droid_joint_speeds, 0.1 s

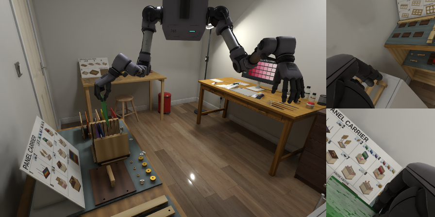R joints 9 6 95 -28 -81 51, 501 -404 336, 1 -9 -100, 60 -80 8, 0, tips 15 41 124, 21 55 125, 5 54 125, -12 42 56, -28 40 51. L joints 26 26 93 25 -82 1, 593 425 435, 0 0 -100, -100 0 0, 96, tips 15 12 123, 26 -105 124, 5 -106 125, -16 -106 122, -40 -102 103. Torso joints 789. Base. Camera 1364 -2 669, -92 -8 -39, -10 99 2

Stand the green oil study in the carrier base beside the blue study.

[0.00, -0.02, -0.31, -0.05, 0.26, 0.15, 1.00, 0.000, 0.000, 0.000, 0.000, 0.000, 0.000, 0.000, 0.000, 0.000, 0.000, 0.000, 0.000, 0.000, 0.000, 0.000, -0.01, 0.01, 0.01, 0.01, 0.00, 0.00, 0.00, 0.000, 0.000, 0.000, 0.000, 0.000, 0.000, 0.000, 0.000, 0.000, 0.000, 0.000, 0.000, 0.000, 0.000, 0.000, 0.000, 0.000, 0.000, 0.00]
